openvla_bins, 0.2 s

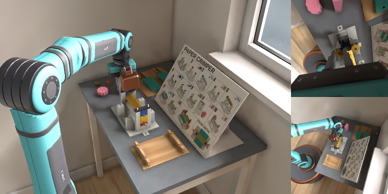R -98 -42 1340, 0 80 60, 94 -20 27, 23. Camera 903, 0 -80 -60

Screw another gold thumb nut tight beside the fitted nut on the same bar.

128 128 128 128 173 162 1
